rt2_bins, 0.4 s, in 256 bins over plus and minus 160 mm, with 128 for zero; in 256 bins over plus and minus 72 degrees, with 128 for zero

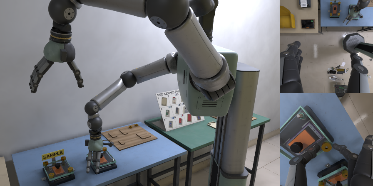R 548 -132 842, 0 -1 -100, 6 100 -1, 33, tips 0 -26 145, 23 99 133, 0 24 147, -23 102 130. L 591 259 1387, 20 -17 -97, -87 -49 -9, 126, tips 0 76 145, 23 -74 147, 0 -74 147, -23 -74 147. Base. Camera 337 1012 1588, -2 -96 -29, -100 1 1

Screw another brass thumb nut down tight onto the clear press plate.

0 128 128 128 128 129 219 198 128 130 128 128 129 127 128 126 128 128 128 128 128 128 128 128 128 128 0 128 128 128 128 128 128 128 128 128 128 128 128 128 128 128
